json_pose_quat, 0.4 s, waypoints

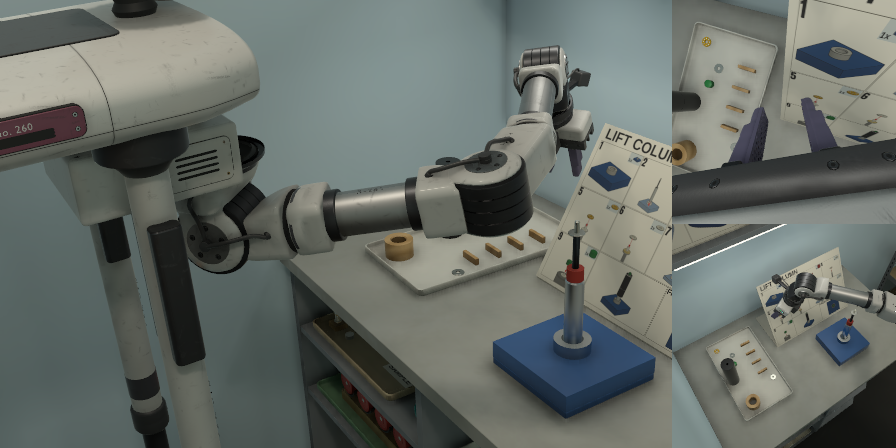R 871 37 220, 39 21 -90, 46 -89 0, 38. Base. Camera -106 -1036 819, 40 81 -43, 87 -48 -8
{"arm": {"position": [0.871, 0.037, 0.220], "rotation": [0.056, -0.945, -0.232, -0.222], "gripper": 0.038}, "base": [0.000, 0.000, 0.000]}

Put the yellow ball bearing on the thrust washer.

{"arm": {"position": [0.929, 0.159, 0.149], "rotation": [0.082, -0.907, -0.350, -0.218]}}
